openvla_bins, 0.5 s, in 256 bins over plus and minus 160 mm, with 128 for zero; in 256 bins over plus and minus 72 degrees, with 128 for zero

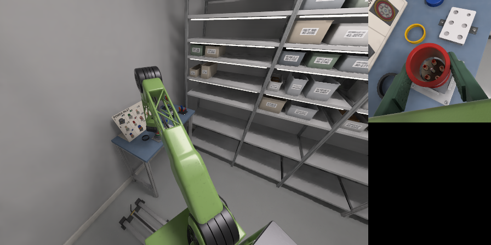R -271 68 1265, -4 13 99, 100 -4 5, 58. Base. Camera 939, 0 -79 -61

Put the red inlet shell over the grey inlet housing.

128 142 138 128 128 128 119 128 128 128
